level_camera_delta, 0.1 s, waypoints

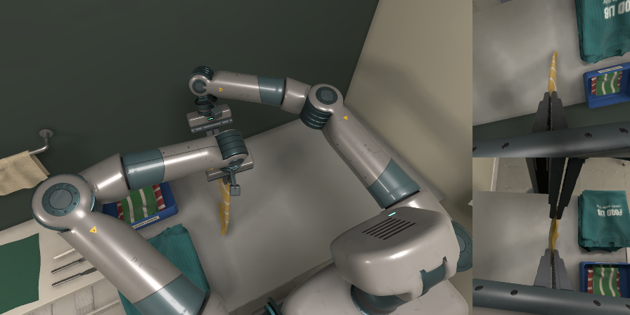R -89 746 581, 10 95 -29, -95 0 -31, 5. L -55 747 487, -9 95 29, -95 1 -32, 4. Base. Camera 1119, -3 79 61, 100 4 0

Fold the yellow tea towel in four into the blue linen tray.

R484469498500510500495 L474469495500510500496 B500500500
